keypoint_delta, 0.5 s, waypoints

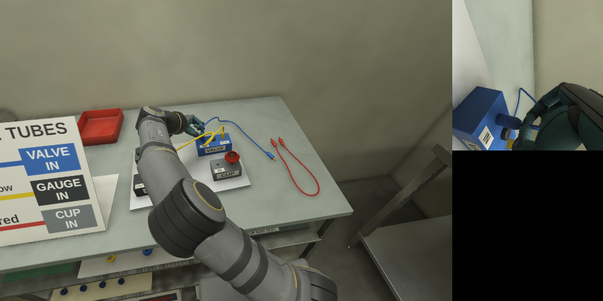R -69 477 541, 70 71 4, -4 -2 100, 0, tips 15 32 88, 16 43 90, 6 38 53. Base. Head -10 46. Camera 558, 0 72 70, 100 0 0

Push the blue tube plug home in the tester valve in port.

R484480502500501481500501507t499489503i498515502m500498509 B500500500 E500500
